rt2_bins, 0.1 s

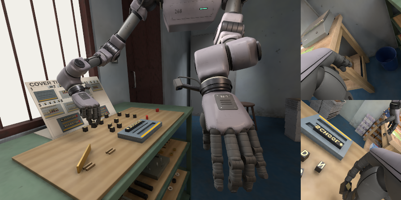R 338 -453 80, 0 -1 -100, 39 92 -1, 5, tips 13 32 124, 22 60 125, 5 44 67, -11 40 59, -27 38 54. L 622 -38 105, 0 0 -100, -100 0 0, 96, tips 15 12 123, 26 -105 124, 5 -106 125, -16 -106 122, -40 -102 103. Base. Camera 890 -128 292, -97 -12 -21, -12 99 -5

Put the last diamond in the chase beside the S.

0 120 141 131 128 128 126 255 129 128 129 128 128 128 128 128 127 128 128 128 128 128 128 128 128 128 128 128 128 0 128 128 128 128 128 128 128 128 128 128 128 128 128 128 128 128 128 128
